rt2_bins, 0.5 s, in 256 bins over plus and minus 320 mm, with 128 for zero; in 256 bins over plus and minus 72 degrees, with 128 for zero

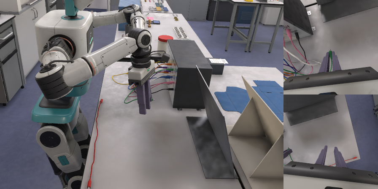R 390 -399 1072, 12 -6 -99, -42 -91 0, 30. L 429 -129 962, 21 -3 -98, -13 -99 0, 11. Base. Camera 323 -1235 1593, 6 87 -48, 100 -3 5

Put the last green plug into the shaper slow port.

0 128 128 128 128 128 128 196 133 148 167 128 128 132 255 128 128 128
